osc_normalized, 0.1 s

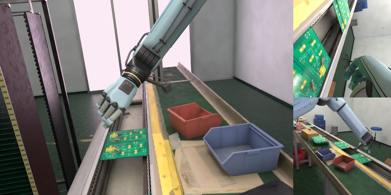R 762 496 57, 47 42 -77, -61 79 5, 20, tips 16 22 107, 17 71 107, 6 44 74, -10 40 66, -22 39 60. Camera 272 809 302, 68 -67 -30, -72 -69 -10

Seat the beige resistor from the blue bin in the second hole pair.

[-0.004, -0.018, -0.001, -0.027, 0.000, 0.034, 0.57, 0.000, 0.000, 0.000, 0.000, 0.000, 0.000, 0.000, 0.000, 0.000, 0.000, 0.000, 0.000, 0.000, 0.000, 0.000]
